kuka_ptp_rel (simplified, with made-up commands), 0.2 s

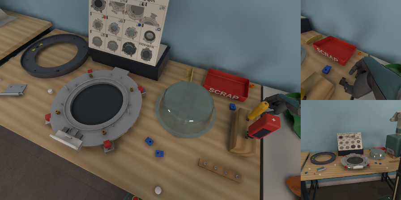R joints 71 77 -103 71 149 -29 -32, 535 -455 860, 4 46 -89, 100 -9 -1, 16, tips 15 25 124, 15 68 125, 6 43 74, -10 40 66, -22 39 60. Torso joints 729. Base. Camera 124 3 1440, 56 8 -82, 13 -99 0

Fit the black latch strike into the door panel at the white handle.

PTP_REL {A1 -7.13, A2 -0.91, A3 7.36, A4 -0.39, A5 -2.20, A6 0.72, A7 0.68}
GRIP(16.5)
